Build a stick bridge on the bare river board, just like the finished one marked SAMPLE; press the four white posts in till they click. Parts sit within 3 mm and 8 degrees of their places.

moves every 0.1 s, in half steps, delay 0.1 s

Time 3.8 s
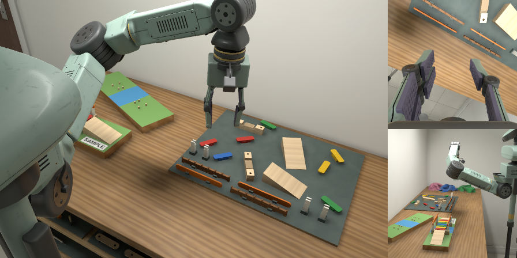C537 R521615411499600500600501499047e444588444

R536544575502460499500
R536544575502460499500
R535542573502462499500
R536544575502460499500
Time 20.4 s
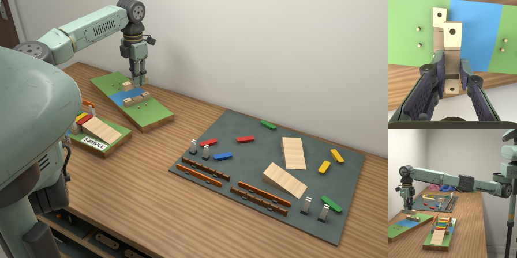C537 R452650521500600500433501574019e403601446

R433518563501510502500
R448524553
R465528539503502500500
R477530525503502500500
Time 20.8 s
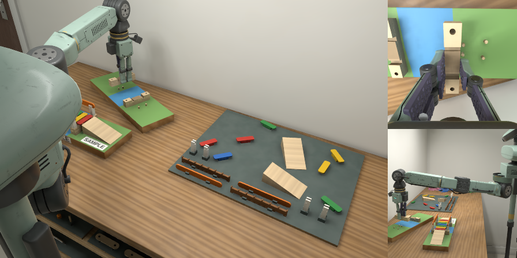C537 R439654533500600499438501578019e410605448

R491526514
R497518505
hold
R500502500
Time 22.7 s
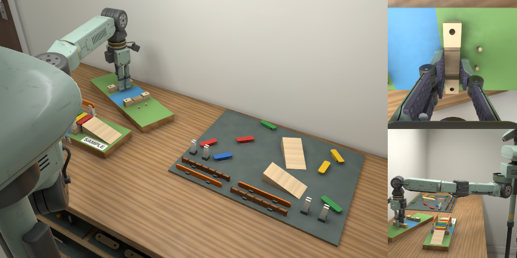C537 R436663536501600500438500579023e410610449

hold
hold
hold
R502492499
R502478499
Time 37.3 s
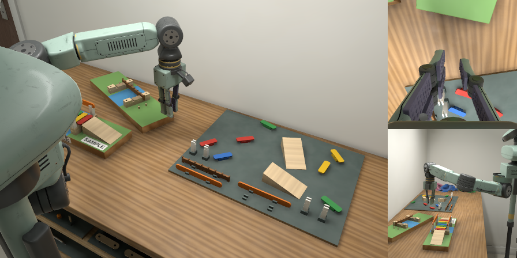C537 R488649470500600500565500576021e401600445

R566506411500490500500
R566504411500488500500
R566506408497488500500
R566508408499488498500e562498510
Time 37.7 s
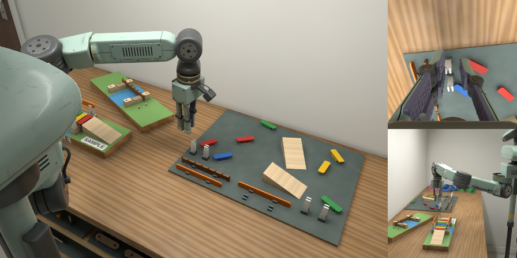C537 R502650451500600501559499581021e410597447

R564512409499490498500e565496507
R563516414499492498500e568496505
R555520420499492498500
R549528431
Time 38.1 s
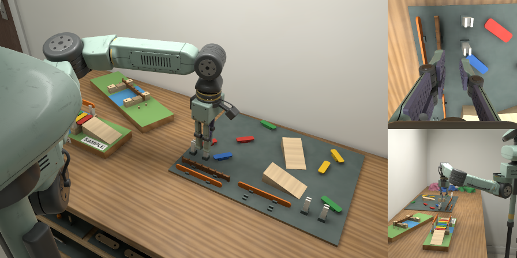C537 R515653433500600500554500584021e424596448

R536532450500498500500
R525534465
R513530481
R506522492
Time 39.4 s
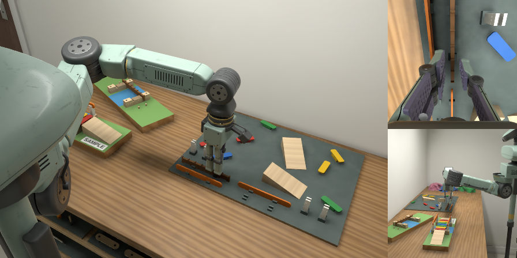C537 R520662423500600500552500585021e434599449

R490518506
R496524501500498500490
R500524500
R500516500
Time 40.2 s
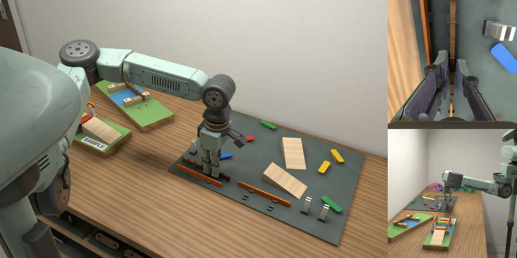C537 R518667424500600500551500586010e432601449

hold
hold
hold
hold
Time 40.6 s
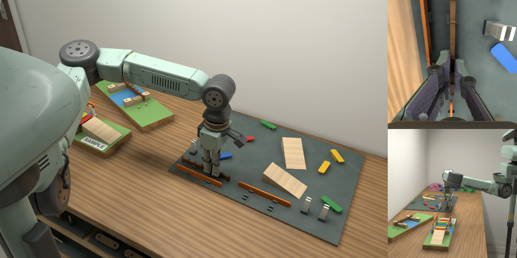C537 R518667424500600500551500586005e432601449

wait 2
R500486500
R498472501
R495458504
R494450508
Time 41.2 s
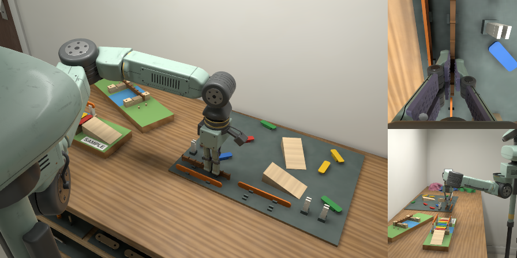C537 R518664424500600500551499586005e431600449

R485450519498502501500
R474454531498504501500
R463462546500504500500
R454468556500504500500
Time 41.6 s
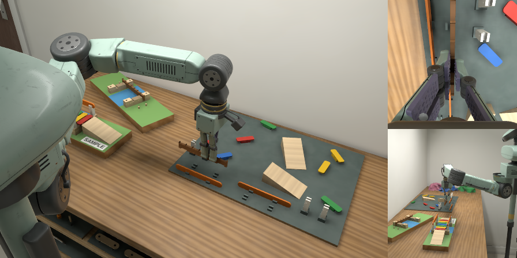C537 R515654428500600500552500585005e427596448

R444474570500506500500
R435482578500510500500
R430488585501512502500
R429492586501512502500
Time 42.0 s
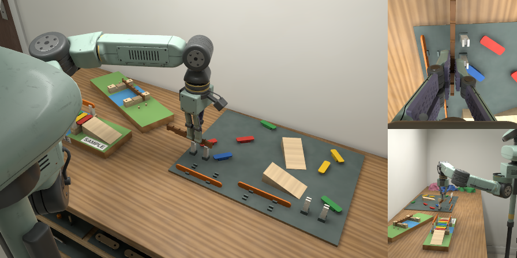C537 R504649442501600500556500583005e414596447

R429494589501512502500
R426496588500512500500
R426498588500510500500
R426496588501510502500
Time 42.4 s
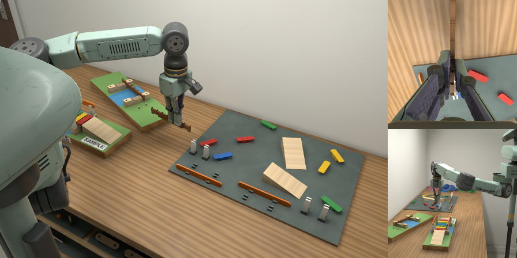C537 R490647459501600500563500577005e401599445

R427496587501512502500
R429496586501512502500
R429498586501512502500
R427496587501512502500
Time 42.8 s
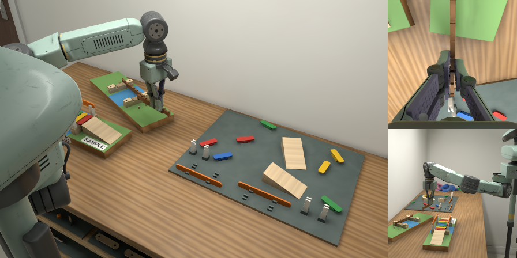C537 R474647478501600499569500572005e393602442

R430496587501512502500
R429498586503510500500
R427504587503510500500
R429510586501508502500
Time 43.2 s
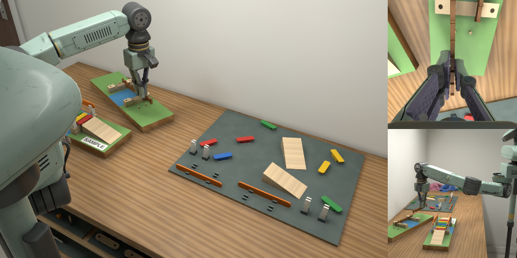C537 R460646495500600499575500566005e390603441

R441516573501506502500
R453522559
R469528540503502500500
R483532526
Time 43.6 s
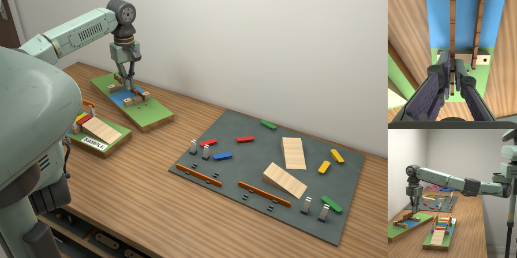C537 R447649511500600499578500563005e391605442

R492528512
R498520504
hold
hold
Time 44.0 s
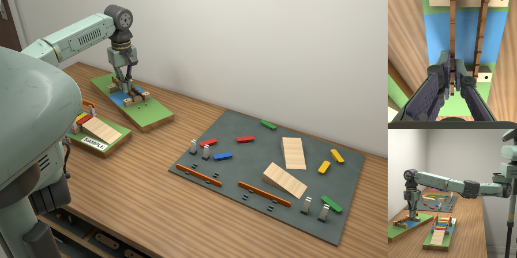C537 R444655514500600500578500562005e391608443

hold
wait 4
R500502500
R501504502
R501510502
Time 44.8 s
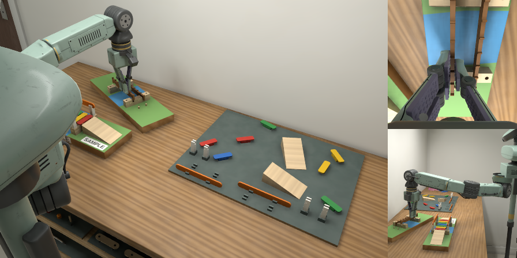C537 R444655514500600500578500562005e391608443

R500514500
R499512498
R499506498
R499506498
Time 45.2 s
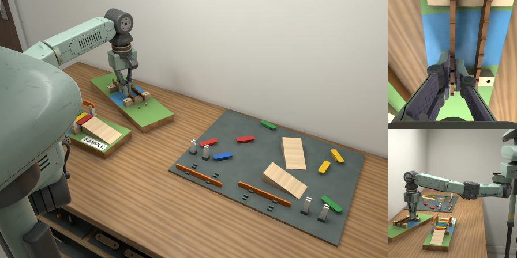C537 R444657514500600500578500562005e391609443

R499510498
R500510500
R500508500
hold
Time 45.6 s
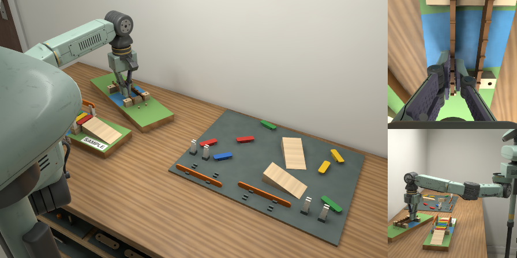C537 R444659514500600500578500562005e390610442

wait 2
R500502500
R500502500500500500514
R500502500500500500512
hold
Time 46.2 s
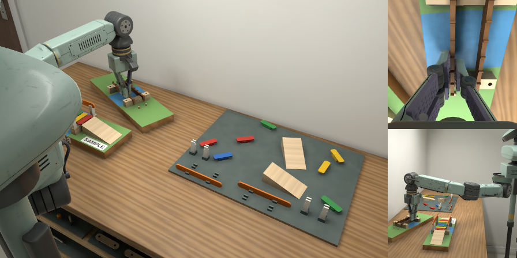C537 R444659514500600500578500562008e390610443

hold
hold
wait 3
R500486500
R500472500
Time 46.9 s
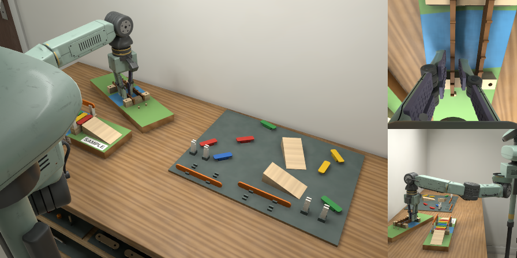C537 R444659514500600500578500562018e390610442

R505460496
R514458488500496500540
R532462472500488500540
R548470458500480500540
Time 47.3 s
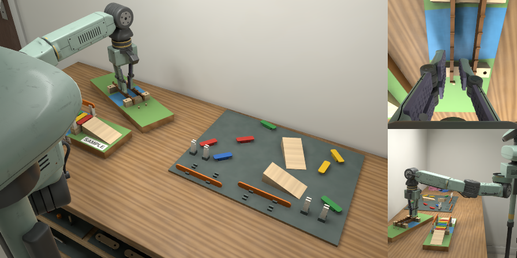C537 R446651512500600500577500564021e391607442

R553482454500472500540
R553488454500464500500
R545496458499462498500
R541498465499462498500e505502503
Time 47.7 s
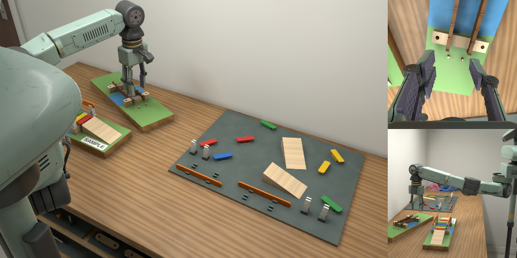C537 R456648503500600501562499579054e391603442

R538500467499460498500
R536500468500460500500
R533500471500462500500
R535500470499462498500
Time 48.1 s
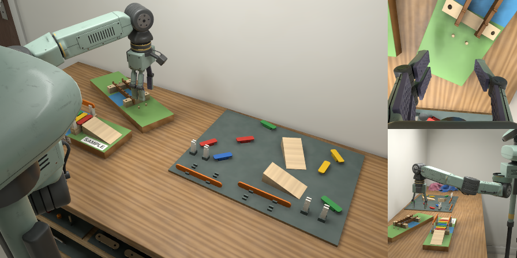C537 R464648496500600501538499593064e393603442

R535502470497460500500
R532500470498460501500
R532500470500462500500
R535500470500462500500
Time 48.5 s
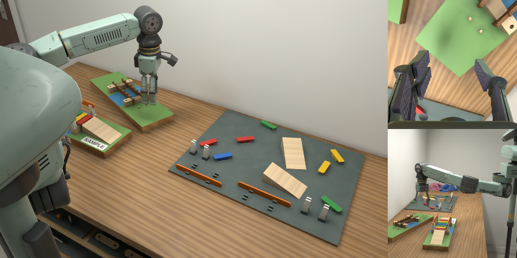C537 R471648490500600500510500599064e395601443

R535502470499462498500
R535500470499460498500
R535500470500460500500
R535500470500460500500
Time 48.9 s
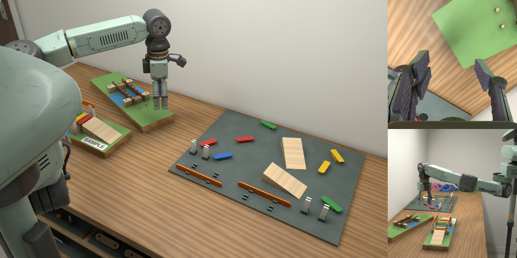C537 R478648484500600500482500598064e397600443

R535500470500462500500
R535500470500462500500
R535500470500462500500
R533500471499460498500
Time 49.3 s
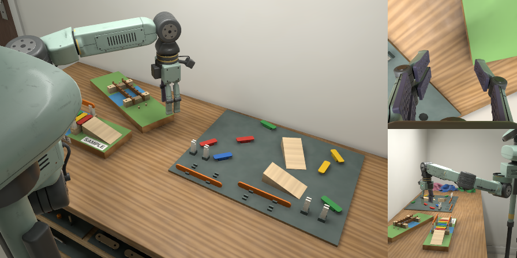C537 R485648478500600500456499590064e401597444

R532500470499462498500
R535502470500462500500
R536502468500462500500
R535500470500462500500
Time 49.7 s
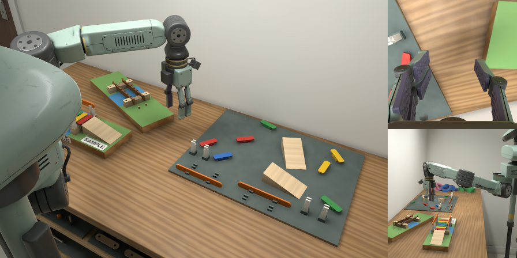C537 R492648471500600500433500574064e406594445

R533500471500460500500
R535500470500460500500
R533500468499462498500
R533500468499462498500
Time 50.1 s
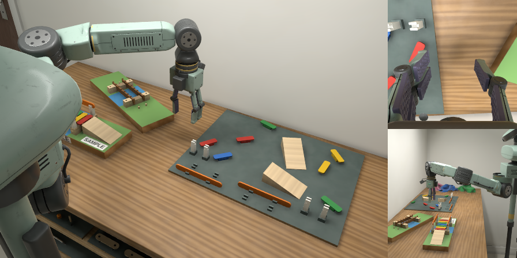C537 R499648465500600500415499552064e411591445

R535500470500462500500e527498503
R535500470500460500500e528518510
R535500470500460500500e528518510
R533502471500462500500
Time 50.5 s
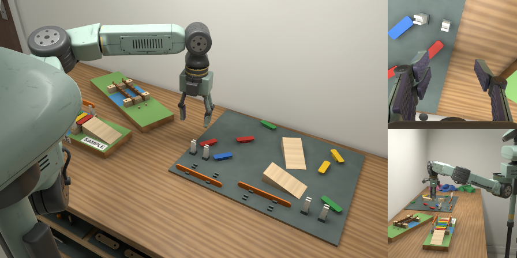C537 R506648459500600500404500527064e416591446

R535502470500462500500
R536502468500462500500
R539502466500460500500
R544504462499462498500e540504503
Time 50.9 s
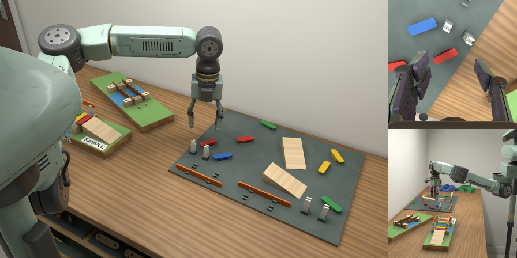C537 R513649452500600500400500499064e423590446

R550510457499464498500e545522509
R554518453500466500500e553520506
R548524458500476500500
R533524468502488499500
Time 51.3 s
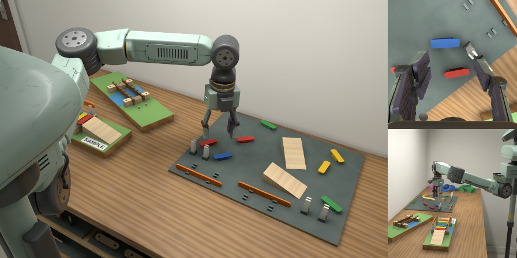C537 R524651443500600500403500474064e432592447

R515522484
R508516493500498500500
R503510500
hold
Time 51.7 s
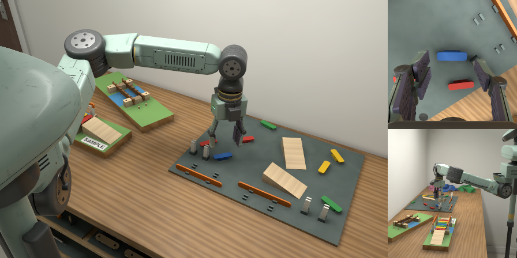C537 R527655440500600500404500471064e437593447

hold
hold
R499506498
R500514497
R500528500
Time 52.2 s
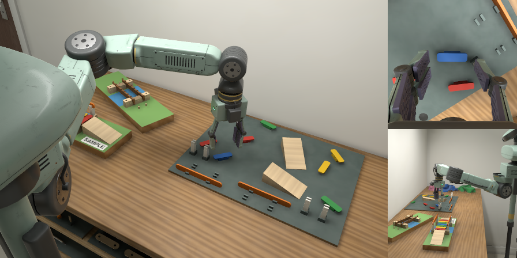C537 R527656440500600500404500471064e437594447

R500538500
R500546500
R500544500
R502534499
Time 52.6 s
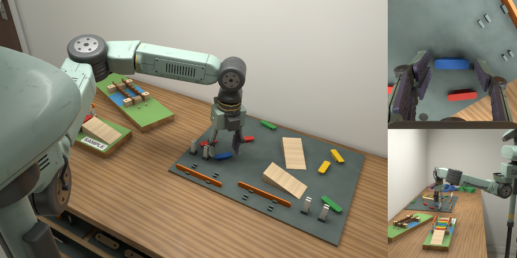C537 R527664440500600500404500471064e438597448

R502518499
R500508500
hold
hold
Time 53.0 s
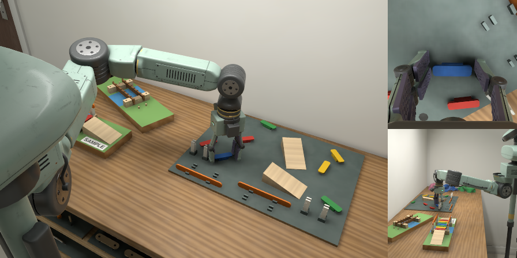C537 R527668440500600500404500471064e438599448

R500500500500500500460
R500500500500500500460
R500500500500500500460
R500500500500500500460
R500500500500500500490
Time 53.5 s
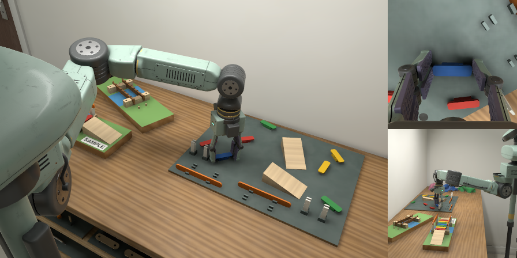C537 R527668440500600500404500471058e438599448

R500500500500500500490
R500500500500500500490
hold
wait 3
R500486500
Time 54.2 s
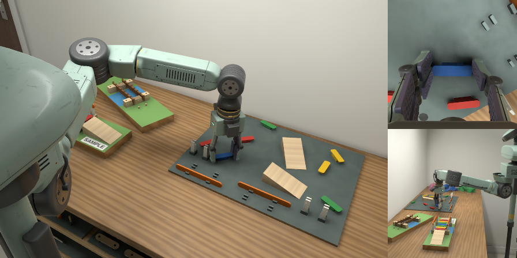C537 R527668440500600500404500471057e438599448

R500468500
R498446501
R495434504
R489432509
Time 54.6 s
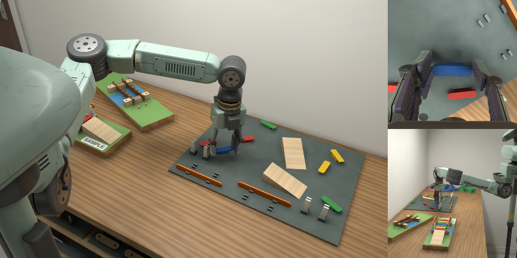C537 R527660440500600500404500471057e437596448

R485434516500498500500
R477440523500496500500
R471446528500494500500
R464456534500494500500
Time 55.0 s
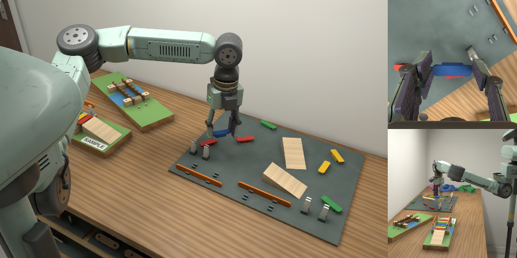C537 R523647444500600500405500469057e434590446

R459462541500494500500e463494497
R451472551498492501500
R445482556498492501500
R439490558500492500500
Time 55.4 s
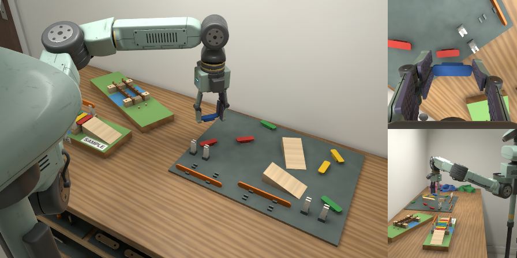C537 R514640453500600500407500464057e426588445

R435496562500492500500
R429502570500490500500
R422508578501488502500
R421510580501488502500
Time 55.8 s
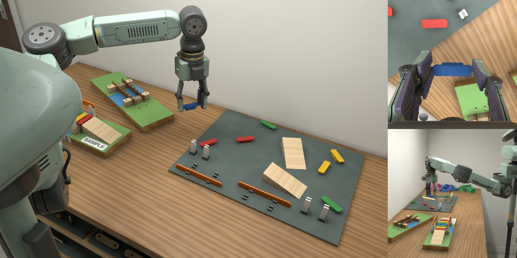C537 R500639466501600500409500458057e415589444

R417510581501488502500
R417510581500488500500
R418508579500488500500
R419508581501488502500
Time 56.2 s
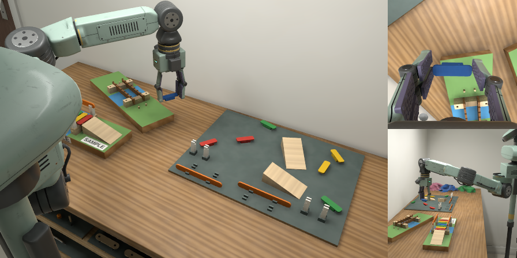C537 R484641483501600499413500451057e404591443

R418508582501488502500
R418510582501488502500
R418510579501488502500
R418512579503490500500
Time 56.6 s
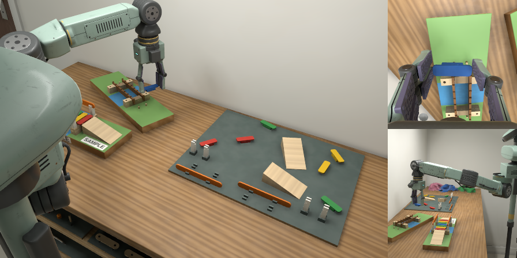C537 R467643500500600499417500444057e399594442

R418516579502492499500
R427522574500494500500
R438528562501494502500
R456532547
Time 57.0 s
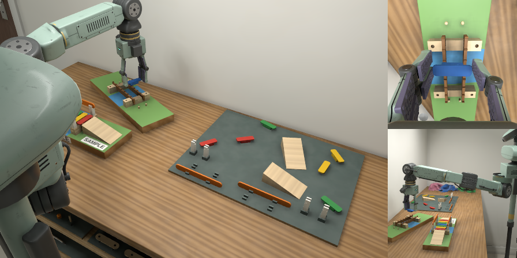C537 R451647515501600499421500439057e398597443

R471532531
R488528513
R495520504
R500508500
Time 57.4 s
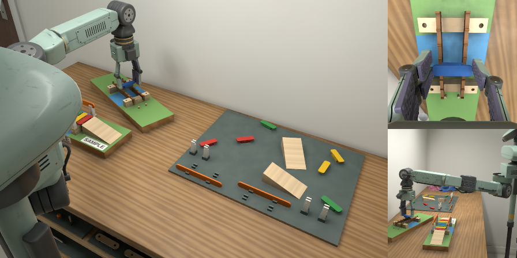C537 R446653521500600500421500438057e399601444

R500502500
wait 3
R500502500
R502504499
R502510499
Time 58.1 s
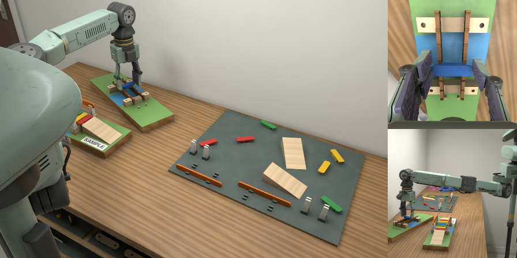C537 R445654521500600500422500438057e398602444

R500514500
R500518500
R500518500
hold
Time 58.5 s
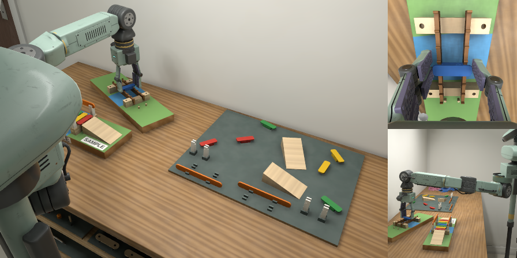C537 R446656521500600500422500438057e398603444

R500504500
hold
hold
R500502500500500500515
R500502500500500500511
